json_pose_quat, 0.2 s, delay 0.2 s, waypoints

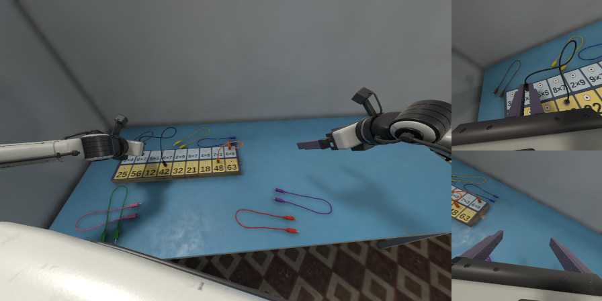R 594 -201 228, 61 24 -76, 54 -82 18, 128. L 485 482 128, 63 33 -70, 23 -95 -23, 12. Base. Head 14 48. Camera 146 19 588, 65 16 -74, 24 -97 0
{"right": {"position": [0.594, -0.201, 0.228], "rotation": [0.017, -0.889, -0.298, -0.348], "gripper": 0.128}, "left": {"position": [0.485, 0.482, 0.128], "rotation": [0.151, -0.920, -0.068, -0.355], "gripper": 0.012}, "base": [0.000, 0.000, 0.000], "head": [0.246, 0.839]}

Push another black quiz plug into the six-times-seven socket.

{"right": {"position": [0.594, -0.200, 0.227], "rotation": [0.016, -0.889, -0.298, -0.347]}, "left": {"position": [0.502, 0.517, 0.083], "rotation": [0.076, -0.878, -0.142, -0.450], "gripper": 0.000}, "base": [0.000, 0.000, 0.001]}
